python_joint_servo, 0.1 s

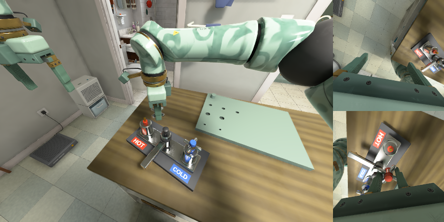R joints 122 0 -98 82 -101 104 -58, 461 62 165, 0 -2 -100, 97 25 -1, 34. L joints 150 64 -115 103 164 -134 87, 436 369 272, 0 0 -100, 0 -100 0, 110. Torso joints 261. Base. Camera 181 7 441, 73 6 -69, 8 -100 0
right.servo_j([2.126, 0.000, -1.716, 1.428, -1.760, 1.820, -1.006])
right.gripper.move(0.034)
left.servo_j([2.623, 1.124, -2.003, 1.790, 2.860, -2.338, 1.512])
left.gripper.move(0.110)
torso.move(0.261)
base.move(0.000, 0.000, 0.000)

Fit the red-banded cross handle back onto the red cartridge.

right.servo_j([2.107, -0.134, -1.724, 1.263, -1.759, 1.816, -1.034])
right.gripper.move(0.024)
